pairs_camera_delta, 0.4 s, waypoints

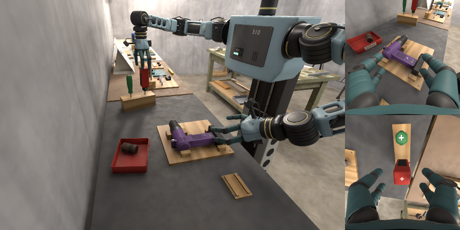R -161 -271 974, -1 87 49, -47 -44 77, 79, tips 19 -48 131, 19 47 131, -19 47 132, -19 -47 131. L 177 45 615, -63 6 78, 71 -38 60, 79, tips 19 48 131, 19 -48 131, -19 -48 131, -19 48 131. Base. Camera 489, 1 -87 -49

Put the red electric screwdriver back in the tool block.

R: position x=-17 y=-38 z=-27 rotation rx=-1.6 ry=-7.4 rz=+13.0 grip=+1 thumb thumb_x=+0 thumb_y=+0 thumb_z=+0 index index_x=+0 index_y=+1 index_z=+0 middle middle_x=+0 middle_y=+1 middle_z=+0 ring ring_x=+0 ring_y=-1 ring_z=+0 | L: position x=+0 y=+0 z=+0 grip=+1 thumb thumb_x=+0 thumb_y=+0 thumb_z=+0 index index_x=+0 index_y=+0 index_z=+0 middle middle_x=+0 middle_y=+0 middle_z=+0 ring ring_x=+0 ring_y=+0 ring_z=+0 | base forward=+0 left=+0 turn_left=+0.0
